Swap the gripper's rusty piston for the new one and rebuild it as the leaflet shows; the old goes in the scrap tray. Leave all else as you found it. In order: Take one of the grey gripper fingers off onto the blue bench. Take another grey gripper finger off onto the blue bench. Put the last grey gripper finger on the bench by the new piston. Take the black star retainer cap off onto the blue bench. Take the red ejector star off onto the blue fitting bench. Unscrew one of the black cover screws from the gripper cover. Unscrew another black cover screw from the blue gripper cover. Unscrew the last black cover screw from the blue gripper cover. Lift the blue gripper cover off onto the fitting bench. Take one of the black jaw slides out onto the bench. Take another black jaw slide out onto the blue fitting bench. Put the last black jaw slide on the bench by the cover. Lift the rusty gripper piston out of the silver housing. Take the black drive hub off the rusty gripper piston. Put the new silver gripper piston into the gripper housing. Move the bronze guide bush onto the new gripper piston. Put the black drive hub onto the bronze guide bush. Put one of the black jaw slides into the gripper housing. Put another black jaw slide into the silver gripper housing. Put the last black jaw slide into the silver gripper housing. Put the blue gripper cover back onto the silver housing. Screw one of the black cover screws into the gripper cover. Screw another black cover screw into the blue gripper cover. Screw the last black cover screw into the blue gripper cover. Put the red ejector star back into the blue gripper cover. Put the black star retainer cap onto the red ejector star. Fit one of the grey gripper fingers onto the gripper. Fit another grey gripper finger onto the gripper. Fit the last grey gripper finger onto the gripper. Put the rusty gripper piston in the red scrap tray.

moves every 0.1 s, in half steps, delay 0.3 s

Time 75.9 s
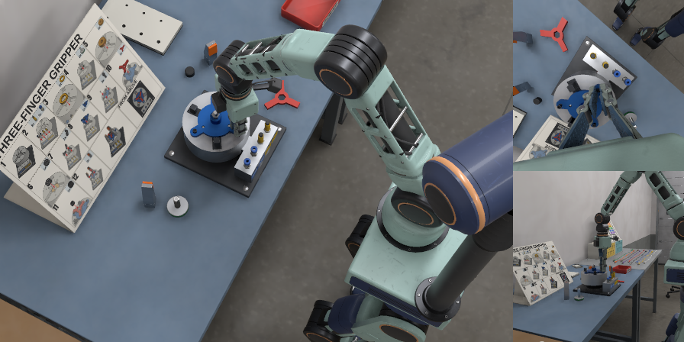C567 R493929460501600501551500414008e539794422

R500502500500390500500
R500502500500392500500
R500502500500390500500
R500502502498392500500
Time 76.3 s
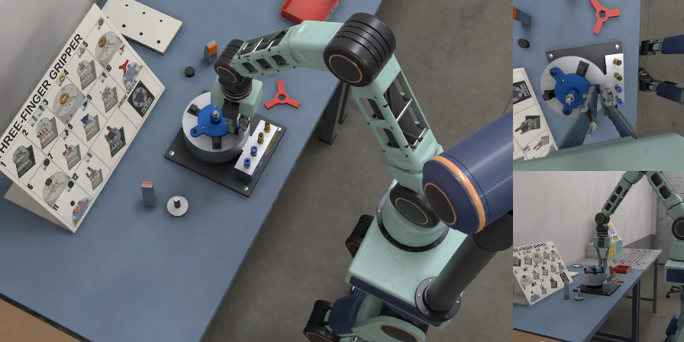C567 R493929460501600500598499478008e542794428

R500502502498390500500e520508535
R500502500500390500500
R500502500500392500500
R500502500500392500500
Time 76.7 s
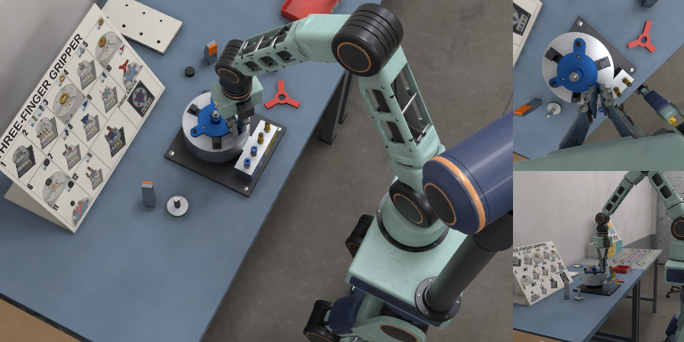C567 R493929460501600500583500555008e546795433

R500502500500390500500e521512537
R500502500500392500500
R500502500498392500500
R500502500498392500500
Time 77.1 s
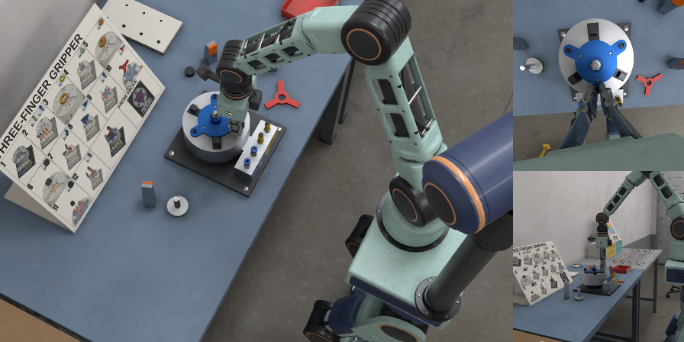C567 R492929460500600500518500598008e550796439

R500502500500392500500
R500502500500392500500
R500502500500390500500
R500504500498390500500e523526541
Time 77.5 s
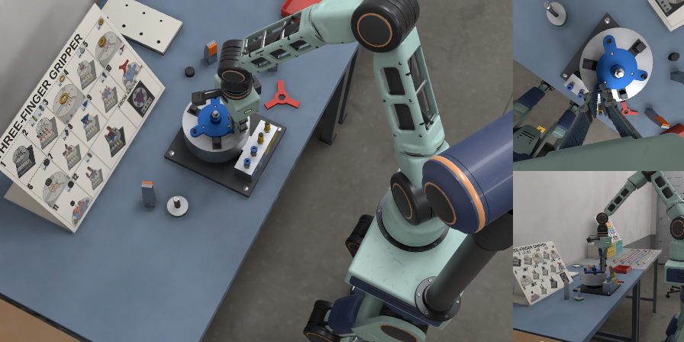C567 R492929460500600500442500581008e554798446

R500504500498392500500
R500504500500394500500
R500504500500392500500
R500504500500408500514e521528537
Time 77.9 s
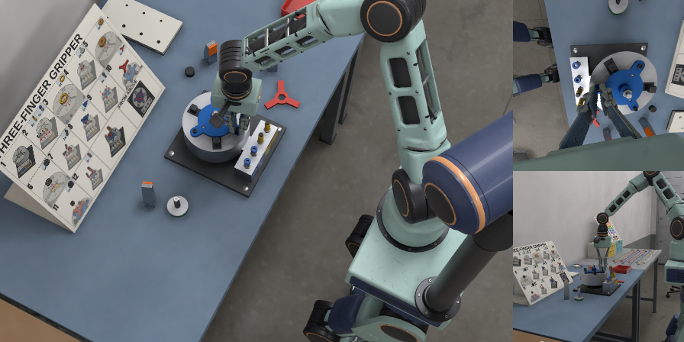C567 R492929460500600500401500513008e559802453

R500504500498448500508
hold
R498504500
R500504500500518500500
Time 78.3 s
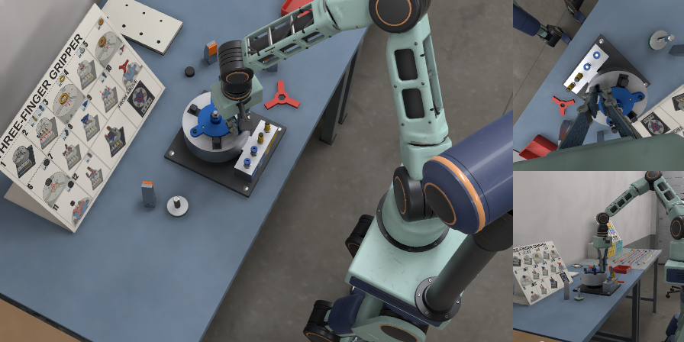C567 R492929460500600500415500447010e563807460

R500502500500558500500
R500502500500592500500
R498502502500606500500
R498502502500608500500
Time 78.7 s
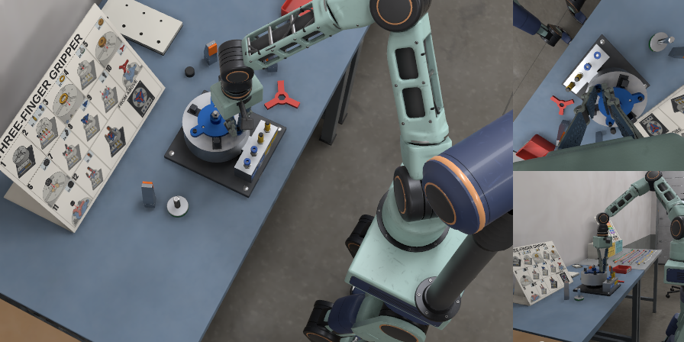C567 R492929460500600500412500453016e563808461

R500502502502608500500
R502502502500608500500
R502502502500610500500
R500502502500610500500e480488473
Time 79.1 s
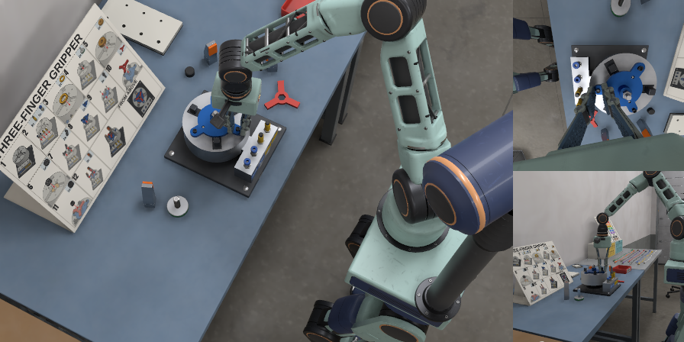C567 R492929460500600500404500529016e559802454

R500502500500606498500
R502502500500606500500
R500502500500608500500
R502502500500608500500
